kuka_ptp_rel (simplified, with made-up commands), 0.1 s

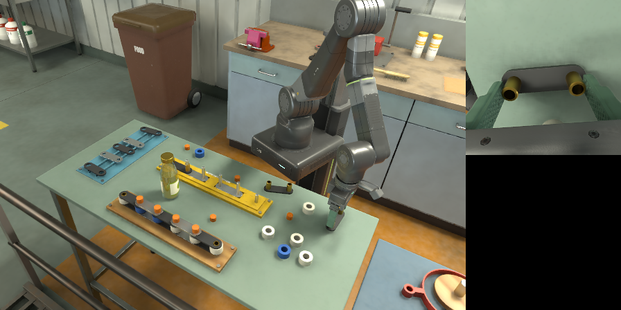R joints -70 38 101 0 41 -34, 268 376 896, 0 0 -100, 97 24 0, 86. Torso joints 478. Base. Camera 1015 736 1689, -52 -60 -61, -77 64 3

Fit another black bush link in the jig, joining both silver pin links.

PTP_REL {A1 0.70, A2 -2.70, A3 0.12, A4 0.21, A5 2.12, A6 2.49}
GRIP(76.4)
